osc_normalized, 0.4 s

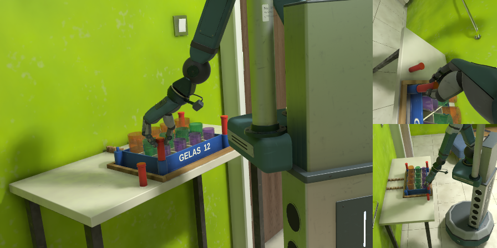R 266 359 112, 31 -3 -95, 13 99 1, 15, tips 15 30 124, 22 61 125, 4 60 125. Base. Camera -848 504 411, 96 -19 -22, -22 -97 -8

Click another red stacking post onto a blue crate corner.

[-0.002, -0.001, -0.089, 0.000, 0.000, 0.000, 0.99, 0.041, 0.212, -0.160, -0.010, -0.153, -0.095, 0.003, -0.078, -0.047, 0.000, 0.000, 0.000]
